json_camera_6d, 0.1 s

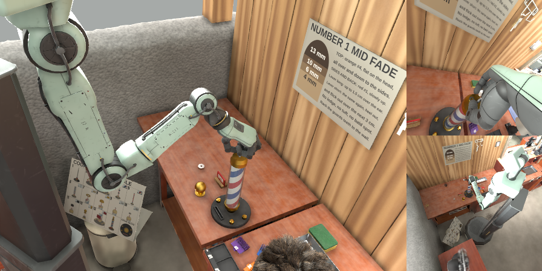R 129 62 1138, 2 72 70, 99 9 -12, 9, tips 23 36 129, 24 76 131, 8 53 85, -13 48 80. Base. Camera 1836, 5 -77 -64
{"arm": {"position": [0.129, 0.062, 1.138], "rotation": [0.145, -0.691, 0.708, 0.989, 0.089, -0.116], "gripper": 0.009, "thumb": [0.023, 0.036, 0.129], "index": [0.024, 0.076, 0.131], "middle": [0.008, 0.053, 0.085], "ring": [-0.013, 0.048, 0.080]}, "base": [0.000, 0.000, 0.000]}

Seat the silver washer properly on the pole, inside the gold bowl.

{"arm": {"position": [0.128, 0.065, 1.141], "rotation": [0.146, -0.691, 0.708, 0.989, 0.095, -0.111], "gripper": 0.009, "thumb": [0.022, 0.036, 0.128], "index": [0.024, 0.076, 0.131], "middle": [0.008, 0.053, 0.094], "ring": [-0.013, 0.048, 0.080]}, "base": [0.000, 0.000, 0.001]}
